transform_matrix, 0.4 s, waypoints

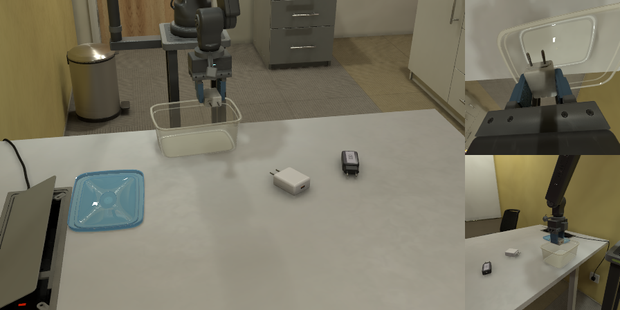R 337 4 129, 0 0 -100, 10 -100 0, 41. Camera 1662 -155 721, -86 14 -50, 16 99 0
matrix: 0.995 0.099 0.002 0.337 0.099 -0.995 0.001 0.004 0.002 -0.001 -1.000 0.129; gripper: 0.041

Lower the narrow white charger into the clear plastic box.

matrix: 0.994 0.110 0.003 0.335 0.110 -0.994 0.002 0.004 0.003 -0.002 -1.000 0.063; gripper: 0.030
